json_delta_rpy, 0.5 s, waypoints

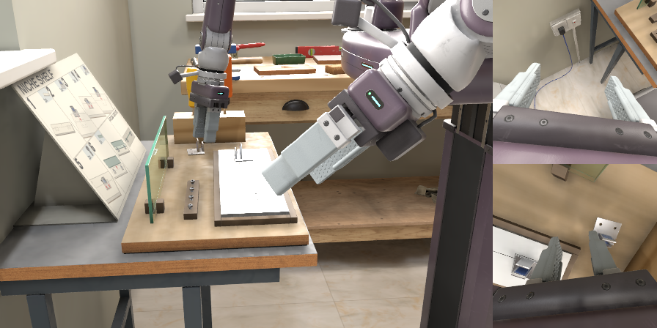R 442 -220 861, 16 8 -98, 51 -86 1, 40. L 342 451 1016, 67 -25 -69, -55 -80 -24, 94. Base. Camera 435 901 1190, -8 -94 -34, -100 9 -1

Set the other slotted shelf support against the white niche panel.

{"right": {"position": {"x": -5.6, "y": -52.4, "z": 11.2}, "rotation": {"roll": 4.8, "pitch": -7.5, "yaw": -24.3}}, "left": {"position": {"x": -1.0, "y": -0.3, "z": 0.5}}}
